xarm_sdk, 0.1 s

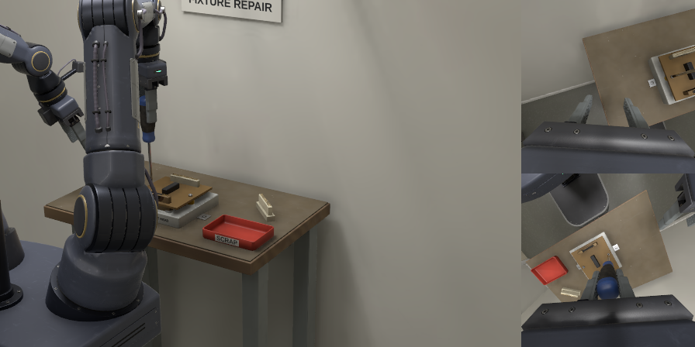R 471 55 209, 0 0 -100, 39 92 0, 29. L 462 244 121, 40 -16 -90, -37 -93 0, 58. Base. Camera -914 -1062 769, 80 48 -37, 52 -86 0
right.set_servo_cartesian([471.0, 54.9, 209.3, -179.9, 0.3, 157.1])
right.set_gripper_position(224)
left.set_servo_cartesian([462.1, 244.5, 120.6, -179.7, -25.3, -22.0])
left.set_gripper_position(445)
base.move(0.0, 0.0, 0.0)

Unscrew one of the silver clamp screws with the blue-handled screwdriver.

right.set_servo_cartesian([471.6, 53.4, 205.5, -180.1, -0.2, 185.1])
right.set_gripper_position(0)
left.set_servo_cartesian([462.5, 244.5, 120.6, -179.7, -25.2, -22.0])
base.move(-0.1, 0.0, 0.0)
